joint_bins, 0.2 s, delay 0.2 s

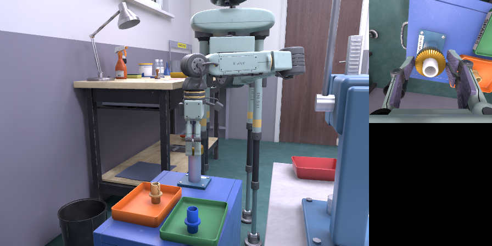R joints -37 99 90 102 81 88 -154, 719 -122 120, 0 0 -100, 100 -1 0, 61. Torso joints 520. Camera 1540 -42 363, -97 -13 -20, -13 99 -1

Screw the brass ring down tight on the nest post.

128 127 127 128 129 129 158 92 128
